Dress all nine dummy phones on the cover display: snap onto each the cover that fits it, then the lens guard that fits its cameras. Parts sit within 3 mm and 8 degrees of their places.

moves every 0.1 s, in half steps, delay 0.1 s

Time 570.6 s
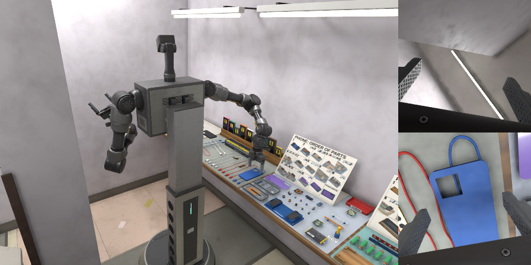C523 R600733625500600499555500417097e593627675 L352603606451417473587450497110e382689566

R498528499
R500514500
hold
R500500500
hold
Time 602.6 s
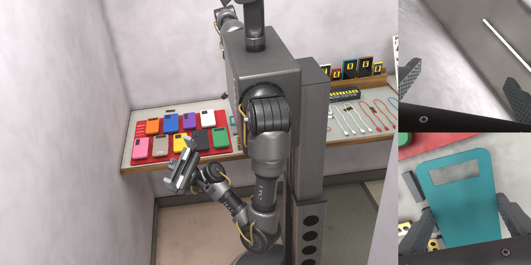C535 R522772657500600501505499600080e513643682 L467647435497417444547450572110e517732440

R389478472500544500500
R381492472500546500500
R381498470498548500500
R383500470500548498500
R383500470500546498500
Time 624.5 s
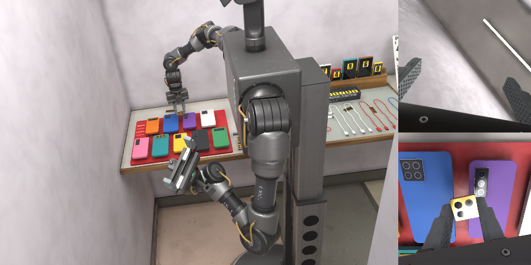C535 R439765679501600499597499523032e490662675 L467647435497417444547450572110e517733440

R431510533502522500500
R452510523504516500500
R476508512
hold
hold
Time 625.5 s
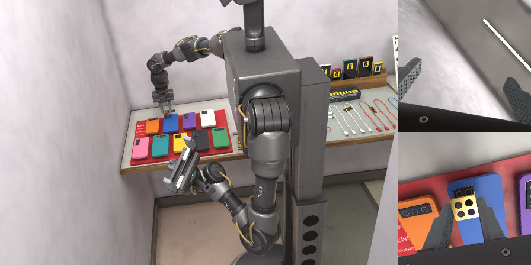C535 R423767687501600500600499504032e471670664 L467647435497417444547450572110e517733440

R502530504
R500524502
R500518500
R500514498
R500510500
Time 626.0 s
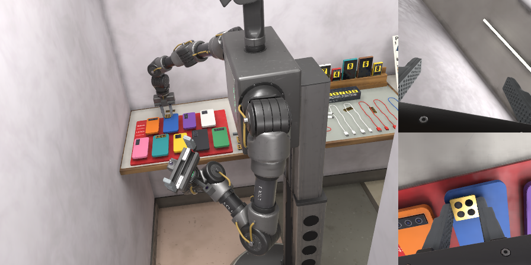C535 R423774687501600500600499504032e467674659 L466647435497417444547450572110e517733440

R500512502
R500512502500500500500
hold
R500508502
R500502502500500500515
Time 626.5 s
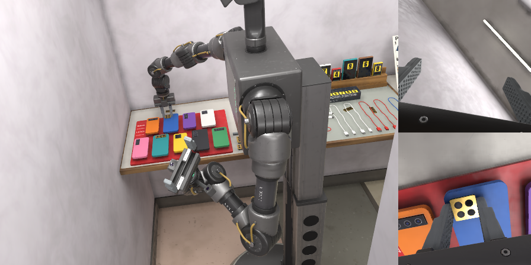C535 R423774687500600500600500504032e467675658 L467647434497417444547450572110e517732440

R500502502500500500509
hold
hold
hold
hold
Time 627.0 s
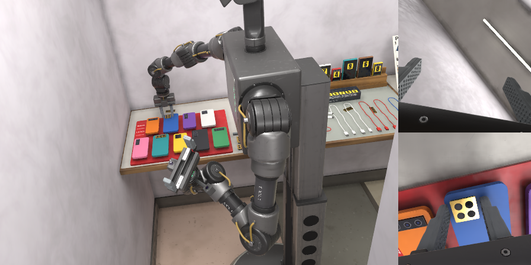C535 R423775688500600500600500504041e467675659 L467647435497417444547450572110e517733440

hold
R502478500
R506456500500498500500
R526448496500492500500
R550454489500486500527
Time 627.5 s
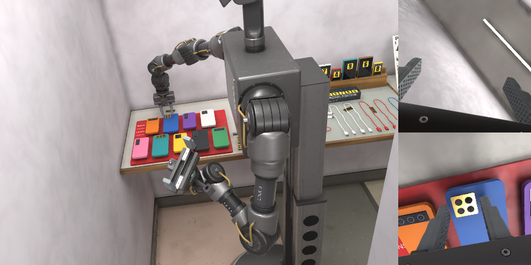C535 R423770688500600500600500505041e471672663 L466647435497417444547450572110e517733440

R574462487500480500500
R590472482498474500500
R606484478498470500500
R616494474498470500500
R623498472498468500500
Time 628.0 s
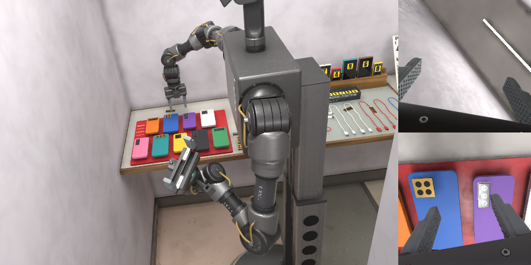C535 R443761684500600501597500524068e494659677 L467647435497417444547450573110e517733440

R627500472498466500500
R628500474498466498500
R628502476498468498500
R626502476498468500500e540442503
R628500474498468500500e534450499
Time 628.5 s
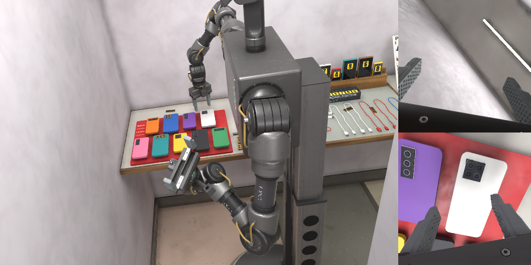C535 R476761677501600501585499552068e511640682 L467647435497417444547450573110e517733440

R626498474498468500500e526456498
R628496476500466500500e520462498
R626496476500466500500
R624500476500468500500
R626502476500468500500
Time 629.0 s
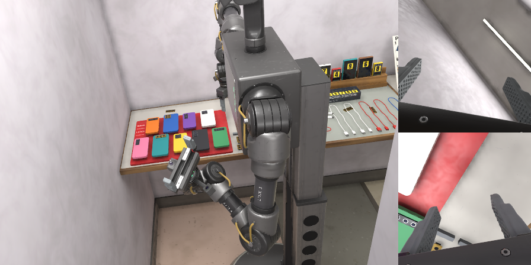C535 R510761671501600501566499575068e518629682 L467647435497417444547450572110e516733440

R626500476498468500500
R626500474498468500500
R625502472500466502500
R624502474500466502500
R624500476500466500500
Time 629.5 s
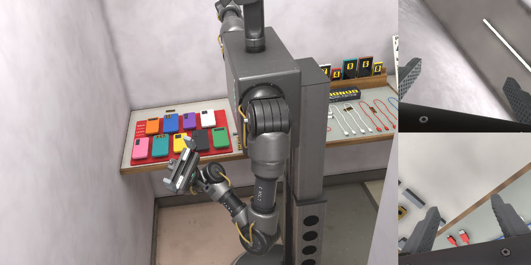C535 R544761664501600500540500592068e518637682 L467647435497417444547450572110e517733440

R622500476500468500500e536598491
R622502476502468502500e560592487
R628500476502468502500e580586481
R620496476500472500500e582568476
R584498482500480500500e564538481
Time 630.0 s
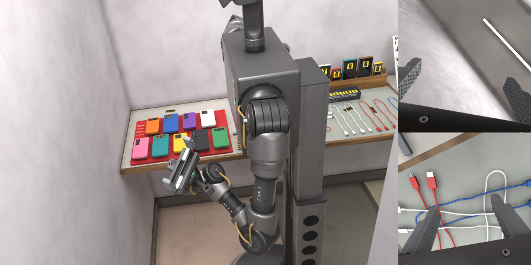C535 R573761659501600500514500599068e529660680 L466647435497417444547450573110e516733440

R556500489502486500500e548520485
R524500496502492500500e526508492
R506500498
hold
hold
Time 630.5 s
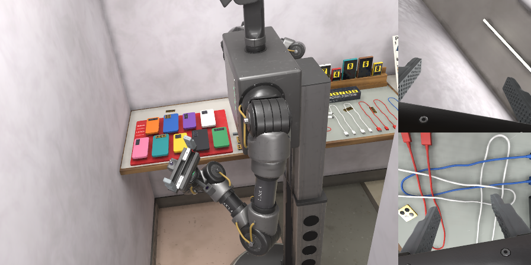C535 R590761656500600501499499600068e539666677 L467647435497417444547450572110e517733440

hold
B495500500
B486500500
B476500499
B467500498
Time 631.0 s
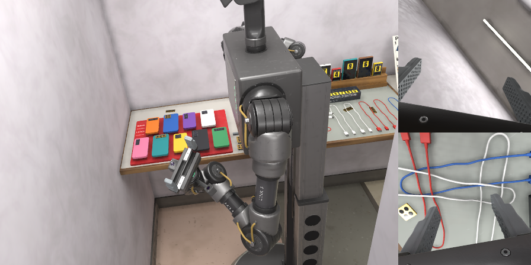C535 R591761656501600501499499600068e541666677 L468647435497417444547450573110e519733440

B459500498
B450500498
B443500498
B439500499
B435500500
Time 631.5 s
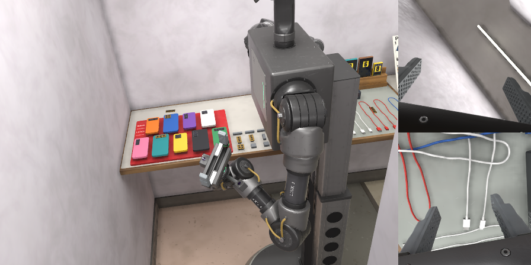C535 R616761658500600501499499600068e565666679 L492647437497417444547450573110e543733441

B430500499
B430500499
B432500500
B435500500
B437500500
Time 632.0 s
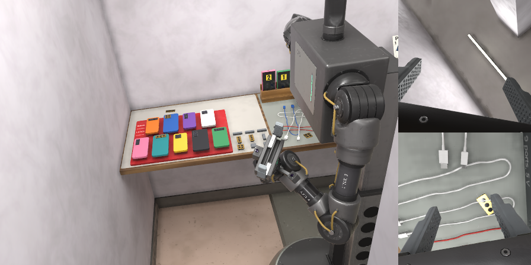C535 R653761660500600501499499600068e601666681 L530647439498417444547450573110e579733444

B443500500
B448500500
B454500500
B463500500
B473500500
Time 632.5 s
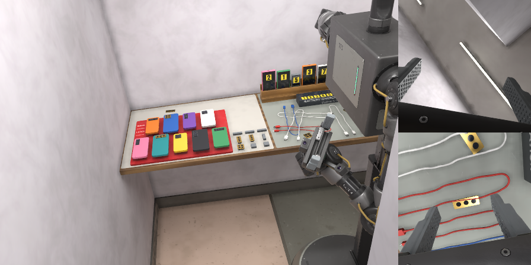C535 R684762662499600501499499600068e631666683 L561647441498417444548450573110e608733446

B483500500
hold
hold
hold
hold
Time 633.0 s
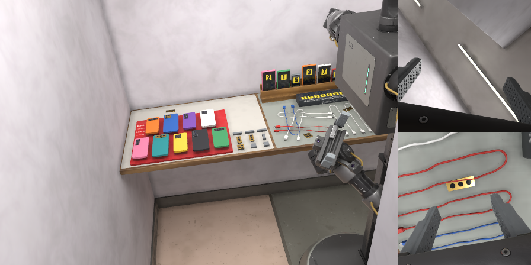C535 R692761663500600501500499600068e640666683 L569646442498417444548450572110e617733446

hold
hold
hold
hold
hold
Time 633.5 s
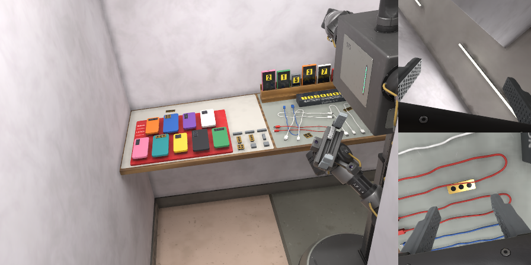C535 R691761663500600501499499600068e639666683 L568647442498417444547450573110e617733446

R504518496
R512542492
R514560492
R510568494
R504564498
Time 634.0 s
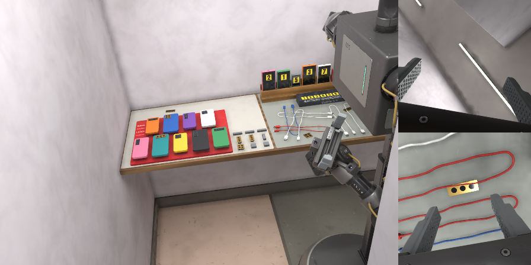C535 R692769661500600501499499600068e642671681 L567647441497417444547450573110e617733446

R498554500
R498540500
R502528500
R502514500
hold
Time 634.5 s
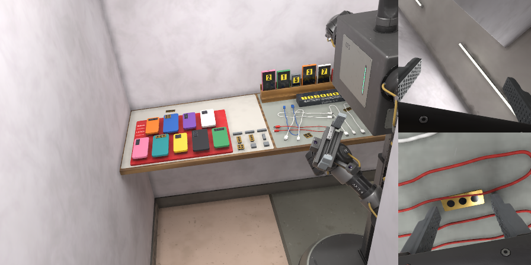C535 R693782661500600501499499600068e644678678 L567647441497417444547450573110e617733446

R498500500
hold
hold
hold
R502500500500500500460
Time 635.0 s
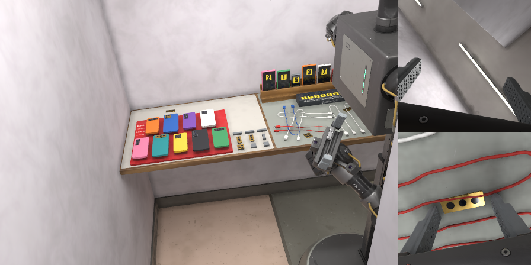C535 R693783661500600501499499600068e644678677 L567647441497417444547450573110e617733446

R500500500500500500460
R500500500500500500460
R500498500500500500460
R500500500500500500490
R500500500500500500490
R500500500500500500490
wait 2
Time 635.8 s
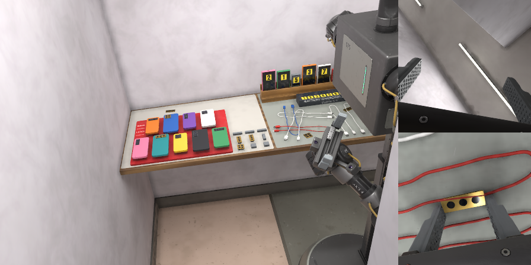C535 R693783661500600501499499600054e644678677 L567647441497417444547450573110e617733446

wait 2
R502498498
R506496496
R508494496
R508494498
R508490500
R508484500
